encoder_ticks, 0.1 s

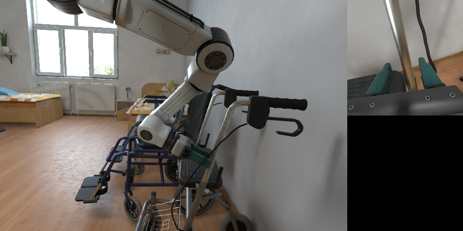R joints 81 76 -141 107 -158 107 154, 500 -376 711, -17 -89 -42, -98 19 0, 56. Torso joints 378. Camera -155 -203 987, 98 -8 -19, -7 -100 4
2974,2915,447,3260,255,3271,3797,56,378

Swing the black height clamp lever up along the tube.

2957,2937,510,3317,311,3301,3782,94,378
